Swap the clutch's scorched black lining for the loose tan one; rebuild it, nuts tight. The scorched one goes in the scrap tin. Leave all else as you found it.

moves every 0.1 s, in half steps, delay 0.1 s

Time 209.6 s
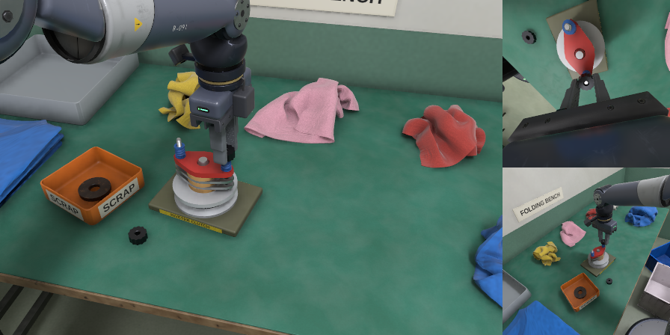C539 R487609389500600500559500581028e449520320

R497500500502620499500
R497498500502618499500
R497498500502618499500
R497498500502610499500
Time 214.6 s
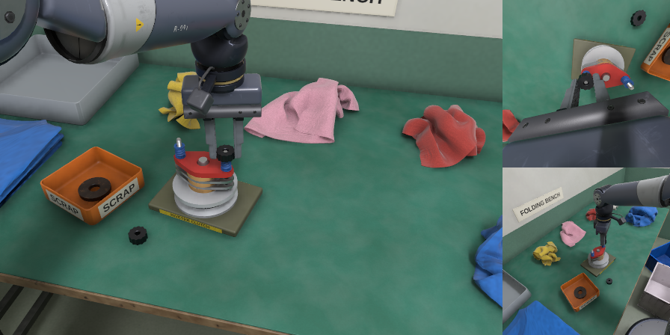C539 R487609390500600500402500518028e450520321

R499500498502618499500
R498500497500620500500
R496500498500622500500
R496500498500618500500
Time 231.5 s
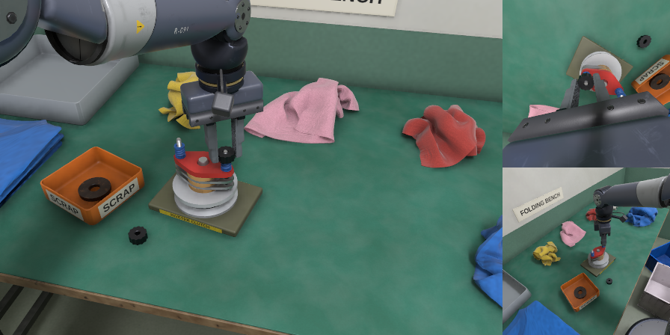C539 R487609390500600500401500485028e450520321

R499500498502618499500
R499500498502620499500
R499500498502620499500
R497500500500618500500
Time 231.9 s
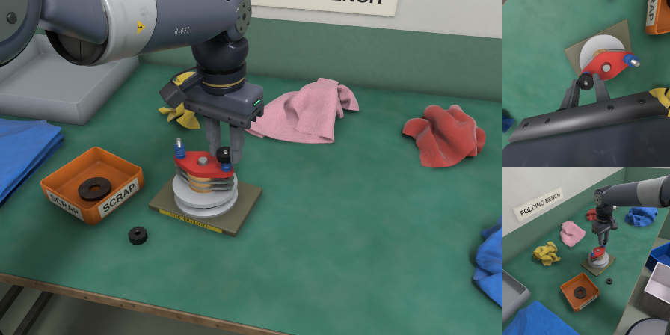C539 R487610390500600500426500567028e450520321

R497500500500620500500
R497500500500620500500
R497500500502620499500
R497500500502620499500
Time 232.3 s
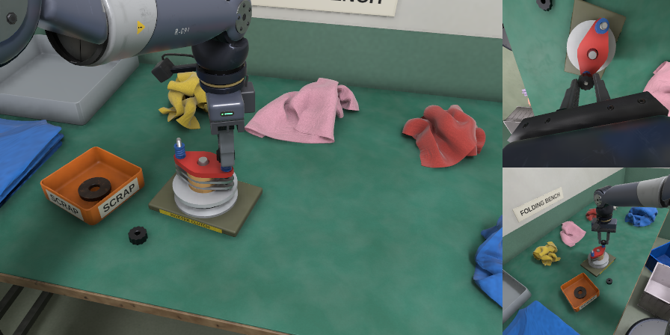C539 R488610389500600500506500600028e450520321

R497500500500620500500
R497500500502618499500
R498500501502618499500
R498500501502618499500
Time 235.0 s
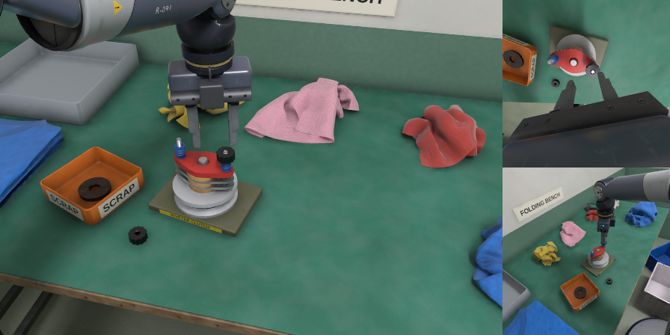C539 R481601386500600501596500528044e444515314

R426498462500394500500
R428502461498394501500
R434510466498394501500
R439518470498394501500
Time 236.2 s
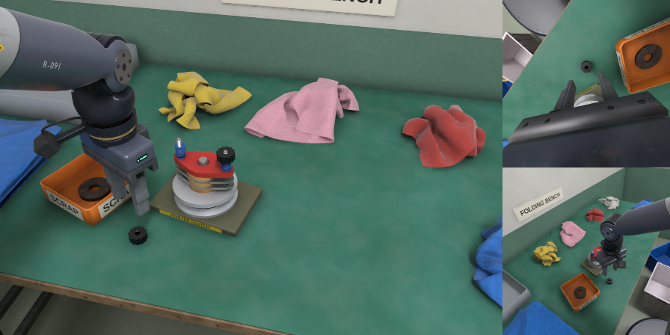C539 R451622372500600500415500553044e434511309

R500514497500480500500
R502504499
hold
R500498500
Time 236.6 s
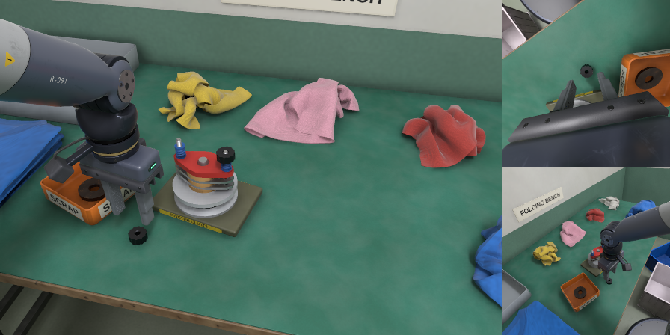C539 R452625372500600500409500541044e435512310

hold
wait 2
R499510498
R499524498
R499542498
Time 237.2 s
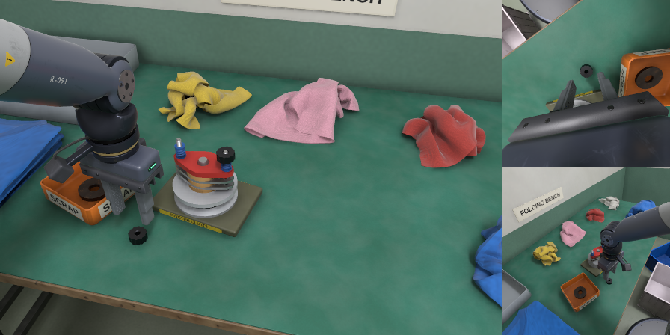C539 R451626371500600500409500541044e435512311

R499552498
R499546498
R499530498
R500514497
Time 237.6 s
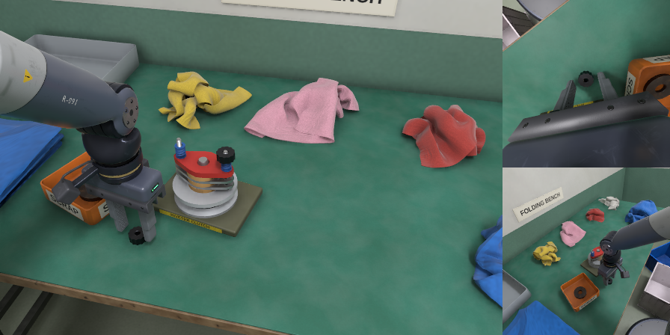C539 R451636371500600500409500541044e436515317

hold
hold
R500498500501500502460
R500498500501500502460
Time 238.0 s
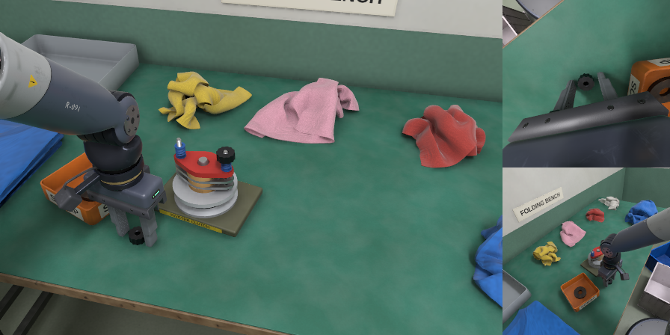C539 R451637371500600500409500541044e437516318

R500500497500500500460
R500500497
hold
hold
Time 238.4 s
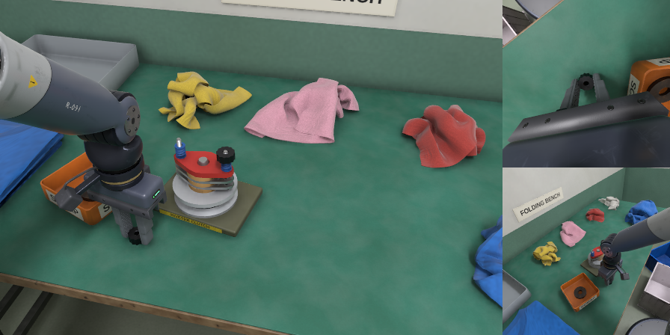C539 R451637371500600500409500541028e437516318

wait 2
R500490500500498500500
R500478500500490500500
R500462500500468500500
R502448499500444500500
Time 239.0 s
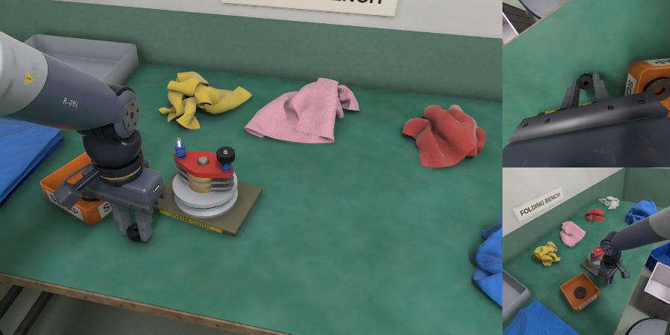C539 R451633371500600500405500530028e436514315

R502430499500420500500
R502420499500406500500
R500418500500400500500
R501420502497398500500
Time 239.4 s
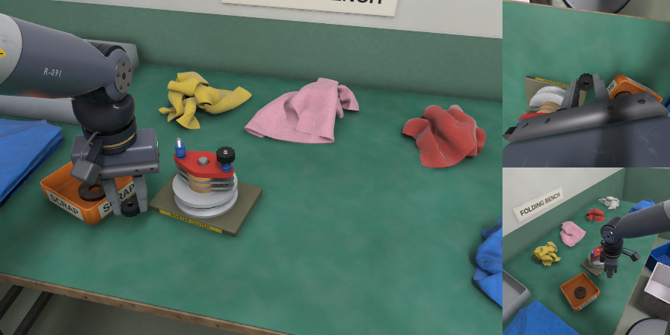C539 R451617371500600501406500465028e433510305

R507428510497398500500
R513440518500400500500
R520452528500400500500
R527462537500398500500
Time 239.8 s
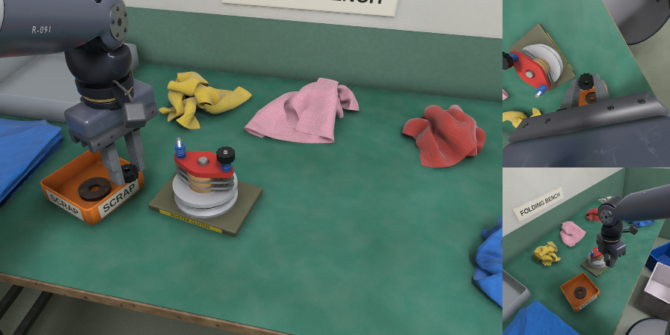C539 R453603375500600500457500410028e433509302

R533478550498398501500
R539488558500398500500
R541494564500398500500
R541498564500400500500
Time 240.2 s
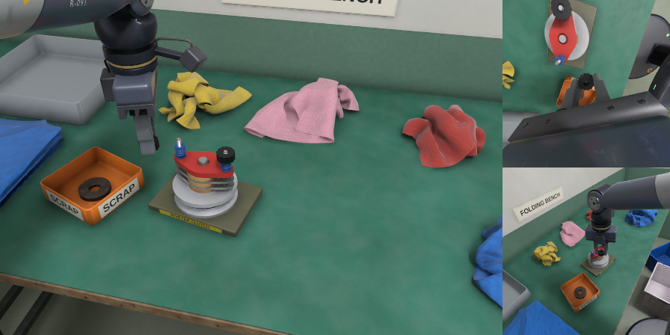C539 R461600388500600500532500405028e437513313

R537508555500410500500
R529514543500420500500
R516518523502440499500
R505518507503462500500
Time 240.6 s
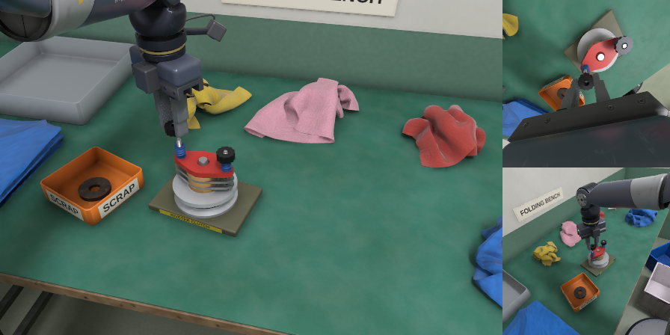C539 R467603398500600500579500438028e441519322

R500512497501480502500
R500504497500494500500
hold
hold
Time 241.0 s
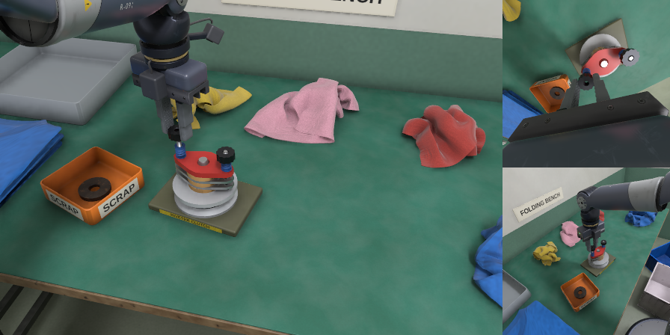C539 R467604398500600500584500446028e441519322

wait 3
R500506500
R502514499
R502518499
R500516497
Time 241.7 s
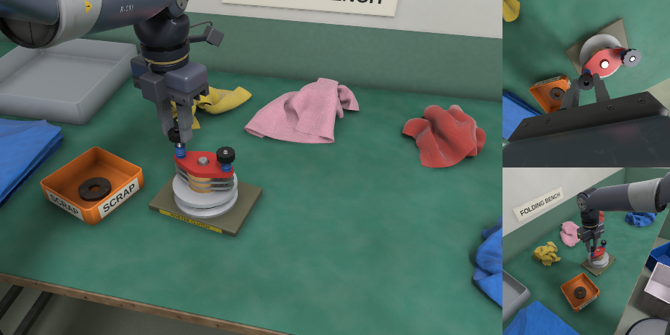C539 R468607398500600500584500445028e442520323

R499510498
R499502498500508500500
R499502498500548500500
R499502498500594500500
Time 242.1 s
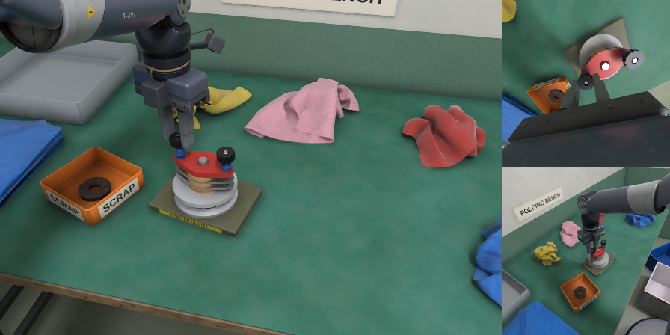C539 R468608398500600500580500440028e442520323

R499502498500616500500
R499502498500618500500
R499502498502620499500
R499500498502620499500
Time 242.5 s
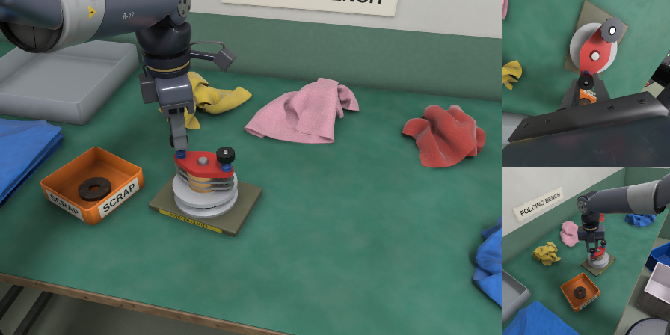C539 R468608398500600500508500400028e442520323

R499500498500620500500
R500500500500620500500
R500500500502618499500
R498500501502618499500
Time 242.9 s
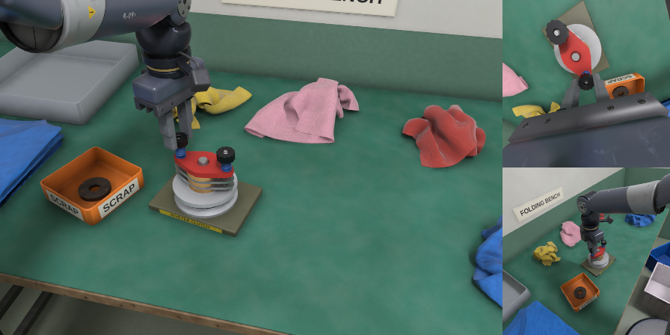C539 R468608398500600500427500432028e442520324

R498500501502618499500
R500500500502618499500
R500500500502618499500
R500500500502620499500
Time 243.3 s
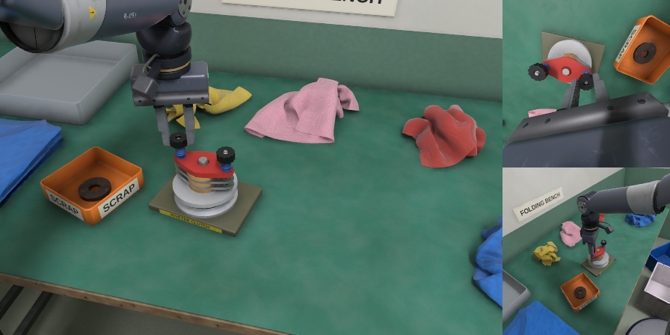C539 R468608398499600499401499513028e442520324

R500500500502620499500
R500500500500620497500
R500500500500620497500
R500500500502620499500
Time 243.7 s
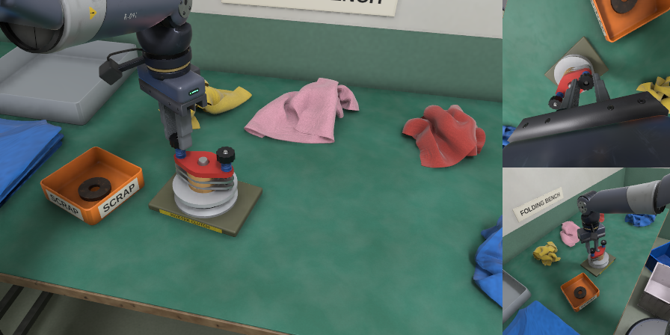C539 R468608398499600500448500586028e442520324

R500500500502620499500
R500500500502618499500
R500500500502620499500
R500500500502618499500
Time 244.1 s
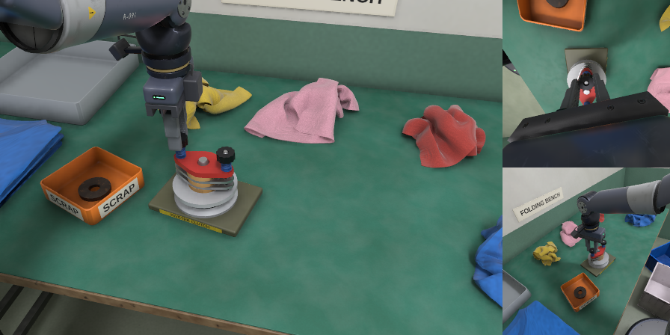C539 R468608398500600500534500594028e442520324

R500500500502620499500
R500500500502618499500
R500500500502620499500
R500500500502610499500
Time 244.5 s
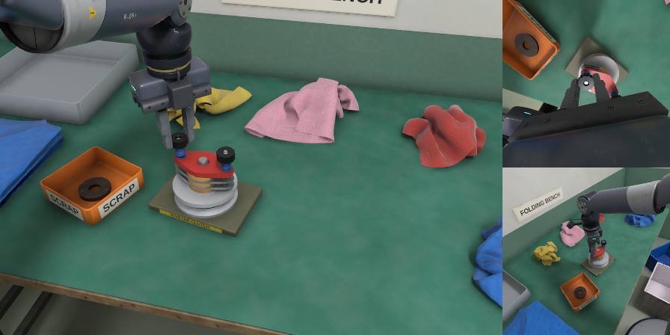C539 R468608398499600500595501532028e442520324

R499498498500570497500
hold
hold
R499498498500500500500
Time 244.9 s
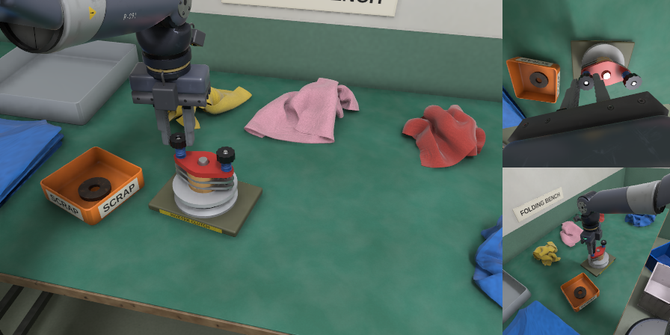C539 R468608398500600500600500490028e442520324

hold
hold
R499500498500500500510
R499500498500500500508
hold
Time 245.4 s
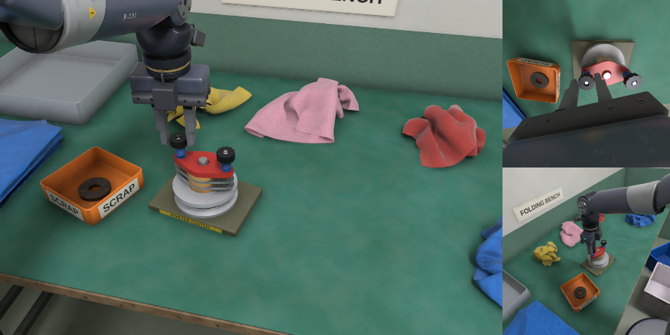C539 R467609398499600500600501490037e442520324

R502498499
R502498499502490499500
R500498497500450500500
R499498498500406500500
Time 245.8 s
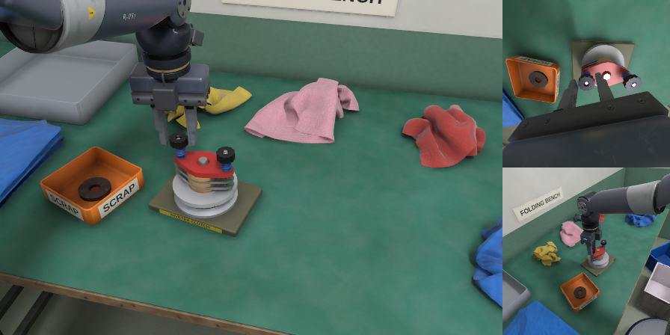C539 R467608398500600500600500506036e442520324

R500498500500386500500
R500498497500380500500
R500500497500380500500
R500500497500380500500
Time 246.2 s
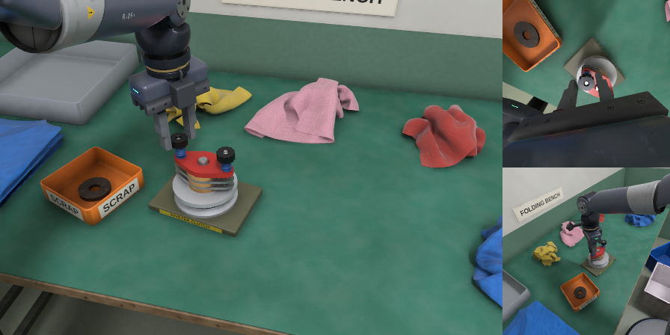C539 R467609398500600500559500581036e442520323

R500498500498380501500
R500498500498380501500
R500498497500380500500
R500498497500380500500
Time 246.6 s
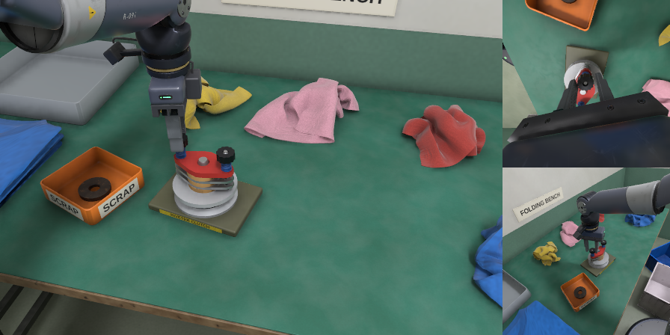C539 R467608398500600500474500597036e442520324

R500498497500380500500
R500500500500380500500
R500500497500382500500
R500498497498380501500
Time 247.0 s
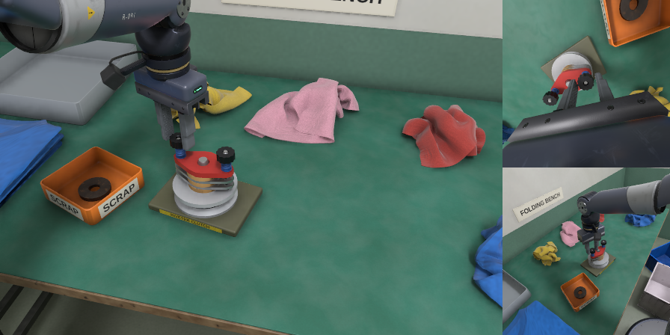C539 R467609398500600501408500540036e442520323

R500498497498382501500
R500498500500380500500
R500500500500382500500
R499498498500380500500
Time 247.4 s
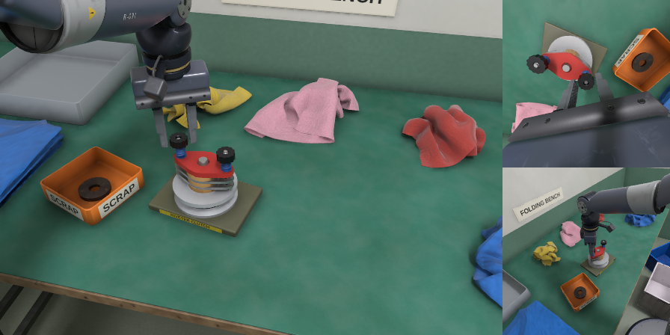C539 R467608398500600500411500454036e442520324

R500498497500380500500
R500498497500380500500
R502500499500382500500
R499500498500390500464
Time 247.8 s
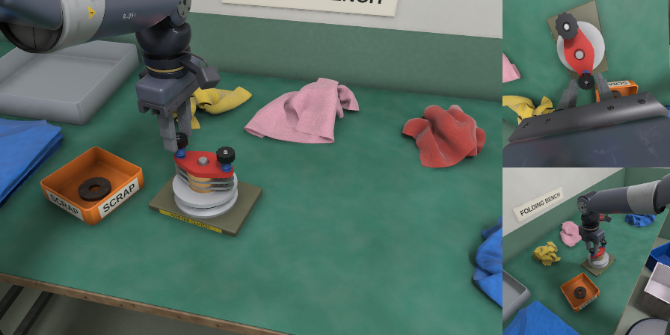C539 R468608398500600500481500402036e442520324

R499498498500430500500
hold
R500498500500496500500
R500498500500508500500
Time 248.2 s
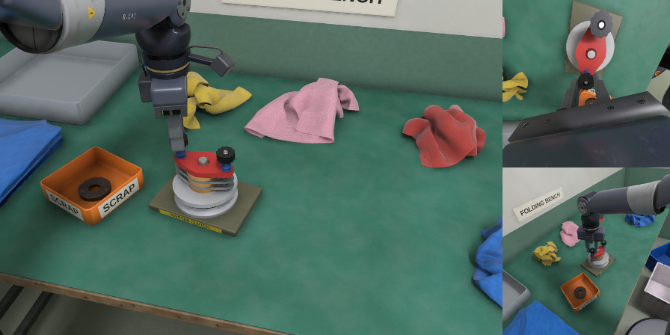C539 R467609398500600500512500401028e442520324

R502498499502550499500
R502498499502596499500
R502498499500616500500
R502498499500620500500
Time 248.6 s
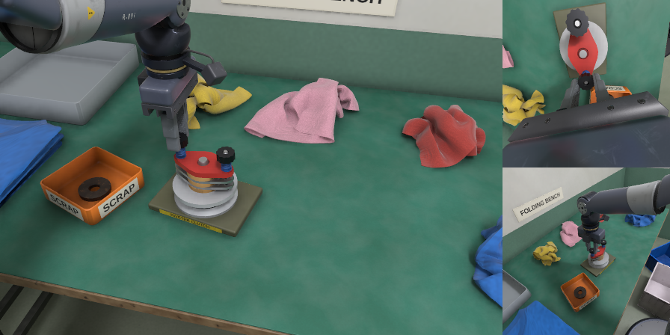C539 R467609398500600500456500410028e442520324

R502498499502620499500
R502498499502620499500
R500498497502620499500
R499498498502620499500
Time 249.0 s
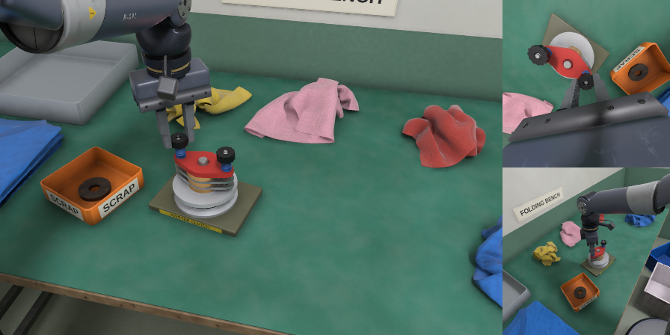C539 R468609398500600500402500479028e442520324

R499498498502618499500
R499498498502620499500
R499498498500620500500
R499498498500620500500
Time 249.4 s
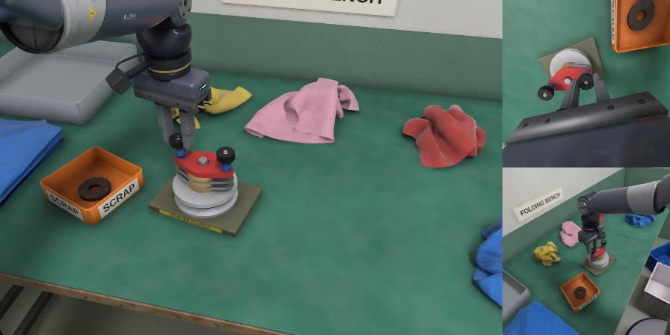C539 R468609398500600500423500563028e442520324

R499498498500620500500
R499498498502620499500
R499498498502618499500
R497498500500620500500
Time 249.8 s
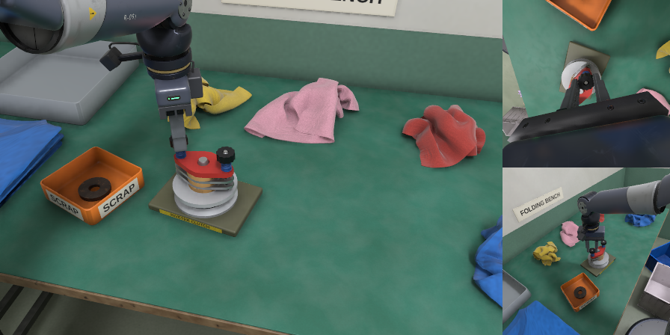C539 R468609398500600500501500600028e442520324

R497498500500620500500
R497498500502618499500
R497498500502618499500
R498498501502620499500
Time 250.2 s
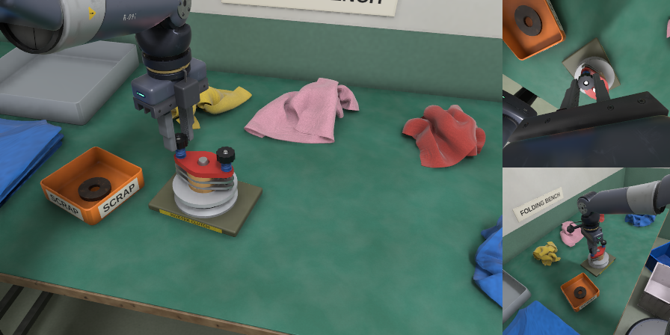C539 R468609398500600500579500562028e442520324

R498498501502618499500
R498498501502610499500
R498498501502570499500
R498498501502528499500
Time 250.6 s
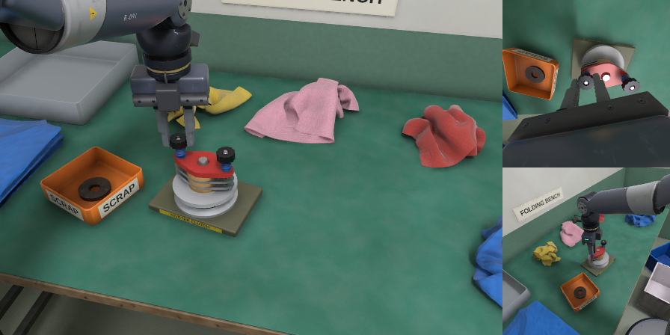C539 R468609398500600499600500493028e442520324

hold
hold
R498498501502498499510
R498498501502498499508
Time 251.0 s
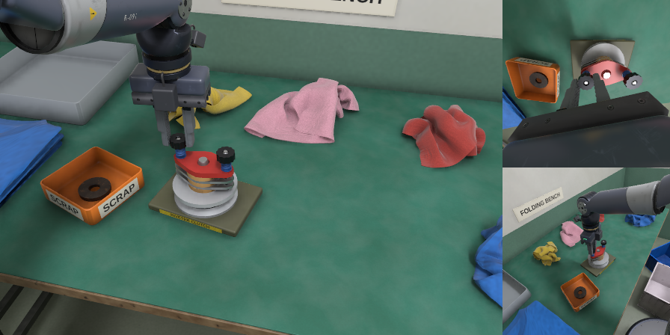C539 R467609398500600499599500490030e442520324

R500498500
hold
R500500497500492500500
R500500497500450500500
